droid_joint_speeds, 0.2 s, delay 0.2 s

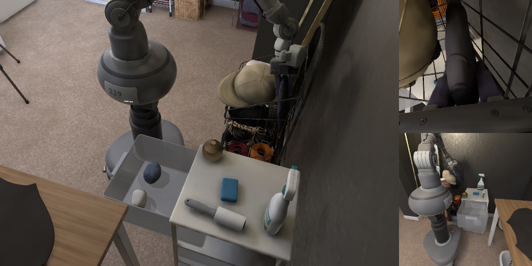R joints -106 50 -14 85 -20 35 116, 35 617 915, 34 25 -91, 0 97 26, 33. Torso joints 129. Camera 904 529 1620, -62 -16 -76, -29 96 4

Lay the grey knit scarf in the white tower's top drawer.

[-0.02, -0.36, 0.00, 0.13, 0.01, 0.22, -0.10, 0.69, 0.000]
